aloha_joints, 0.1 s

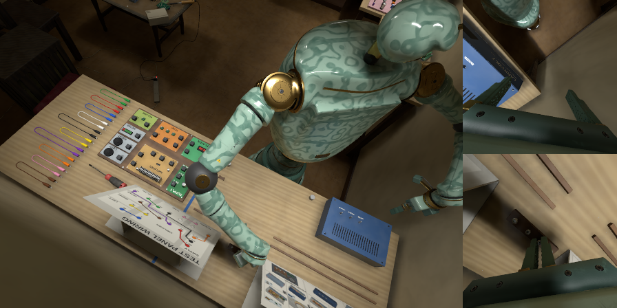R joints 59 53 -90 87 88 -71 41, 428 -337 27, 1 0 -100, -32 95 0, 8. L joints 44 61 -59 111 95 -102 77, 390 320 133, 0 0 -100, 0 100 0, 110. Torso joints 397. Base. Camera 464 -503 1034, -42 17 -89, 20 98 10
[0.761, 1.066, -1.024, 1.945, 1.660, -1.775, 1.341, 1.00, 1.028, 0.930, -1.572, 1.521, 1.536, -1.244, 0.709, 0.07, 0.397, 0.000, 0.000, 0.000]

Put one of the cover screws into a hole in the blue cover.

[0.761, 1.067, -1.024, 1.945, 1.660, -1.775, 1.341, 1.00, 1.033, 0.934, -1.572, 1.528, 1.539, -1.250, 0.713, 0.00, 0.397, 0.000, 0.000, 0.000]
